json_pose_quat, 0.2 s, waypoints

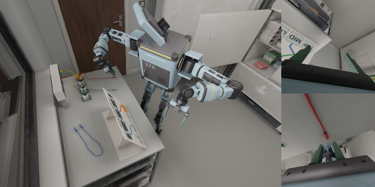R 193 -382 53, -41 40 -82, -70 -71 0, 32. L 441 339 199, 42 -1 -91, 1 100 -1, 110. Base. Camera 1050 454 1031, -59 -36 -73, -56 83 5
{"right": {"position": [0.193, -0.382, 0.053], "rotation": [0.114, -0.883, 0.361, 0.278], "gripper": 0.032}, "left": {"position": [0.441, 0.339, 0.199], "rotation": [0.215, 0.002, 0.977, -0.003], "gripper": 0.110}, "base": [0.000, 0.000, 0.000]}

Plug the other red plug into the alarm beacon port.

{"right": {"position": [0.196, -0.383, 0.026], "rotation": [0.113, -0.885, 0.358, 0.277]}}
